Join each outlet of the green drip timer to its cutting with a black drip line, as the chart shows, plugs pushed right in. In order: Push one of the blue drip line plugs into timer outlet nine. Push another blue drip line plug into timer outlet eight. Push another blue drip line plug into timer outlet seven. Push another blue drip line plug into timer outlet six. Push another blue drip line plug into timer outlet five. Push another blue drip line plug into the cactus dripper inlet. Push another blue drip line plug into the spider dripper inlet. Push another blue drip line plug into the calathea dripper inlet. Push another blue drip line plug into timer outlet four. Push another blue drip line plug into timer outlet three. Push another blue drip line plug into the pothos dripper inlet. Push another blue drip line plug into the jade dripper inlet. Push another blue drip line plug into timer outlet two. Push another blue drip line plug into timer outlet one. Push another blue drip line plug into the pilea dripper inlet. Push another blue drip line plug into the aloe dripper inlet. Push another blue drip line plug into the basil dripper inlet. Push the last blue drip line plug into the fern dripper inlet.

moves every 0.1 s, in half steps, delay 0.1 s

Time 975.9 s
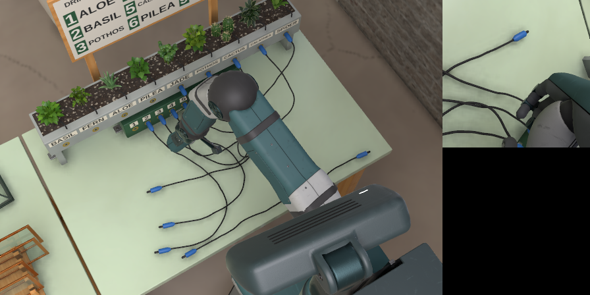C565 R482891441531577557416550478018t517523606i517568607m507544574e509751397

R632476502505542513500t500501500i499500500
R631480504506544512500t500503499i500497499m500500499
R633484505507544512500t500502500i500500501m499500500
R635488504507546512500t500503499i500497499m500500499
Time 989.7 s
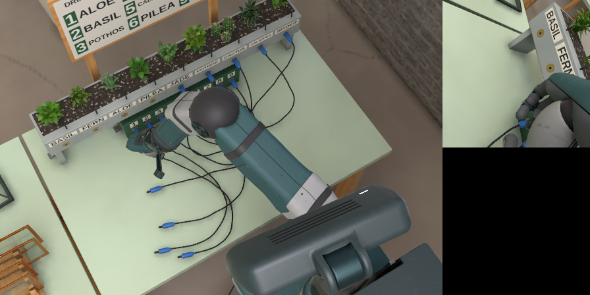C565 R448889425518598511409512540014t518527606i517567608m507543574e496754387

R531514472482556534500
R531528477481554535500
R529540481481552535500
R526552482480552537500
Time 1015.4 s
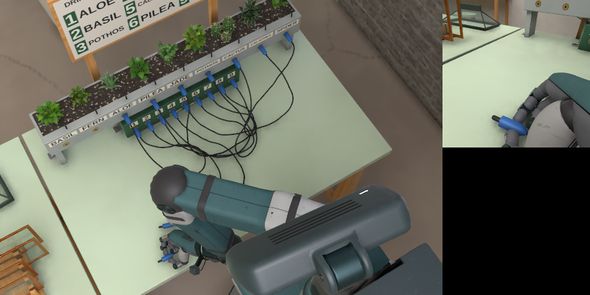C565 R460920360451581467442498582004t518532606i518558608m506543574e474798364

Rt501513494i503488492m500500497
R501498503t502519491i504483489
R498478504496504500500m500500497
R496452505491508500500t501516492i500484491m500500497
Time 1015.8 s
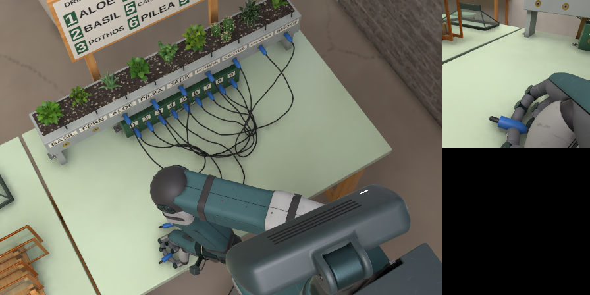C565 R460920360452581468442498582002t518534606i522557608m506543571e474798365

R494430508481518502500t502511494i502488493m500500497
R492420512471528502500t501507497i501492496m500500497
R487420514462536502500t502508496i502491495m500500497
R484424515459540503500t501510495i502489494m500500497
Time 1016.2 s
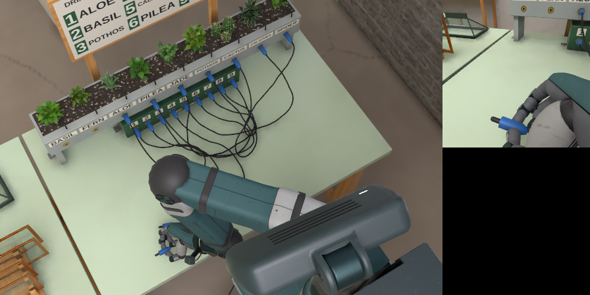C565 R458907361446576463453509588001t517534606i518557608m506543568e474783366

R482432520457542502500t502512494i503487493m500500497
R478440523457544502500t502514492i503486491m500501498
R471452528460544501500t502515491i503485490m500501498
R464460534462544502500t502517490i504483488m500501499
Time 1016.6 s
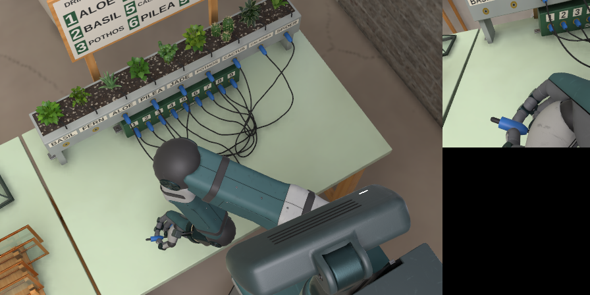C565 R453891366431561461484540590001t517534606i518557608m506544564e481761365

R456470541462546502500m500501499
R451478548462548502500
R444488553463548503500
R437496559464548501500
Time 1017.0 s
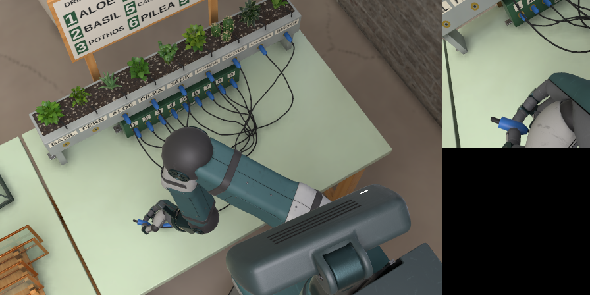C565 R444885373420551469508561579002t517534606i518557608m506545563e484754366

R427500565466548502500
R419502572466548502500
R411506575471544502500
R406508577476540500500
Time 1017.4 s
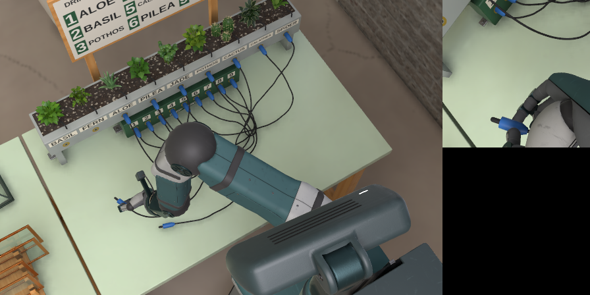C565 R426885389410543490533580550002t517534606i518557608m506545563e485756369

R404510576482532500500
R403510578487524500500
R405514579491520500500
R414516579493518501500
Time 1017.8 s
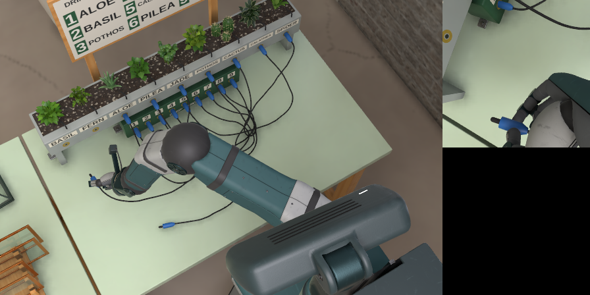C565 R406887406409542504541586531002t517534606i518557608m506545563e481767373

R435514573496512500500
R457510564500508500500
R476504542
R489502524
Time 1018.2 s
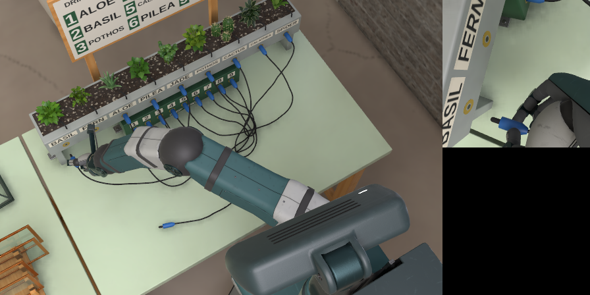C565 R394889419410543510544586525002t517534606i518557608m506545563e480777377

R497500512500502500500t502513493i503486491
Rt501509496i502490494m500501499
Rt501507497i502492495
hold
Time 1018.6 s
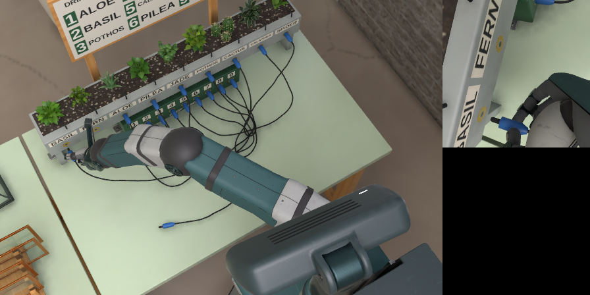C565 R392890422410542511544586525002t517534606i518557608m506545563e480779378

Rm500499500
R497500501498502499500
R495498506495506497500
R492498512493508497500
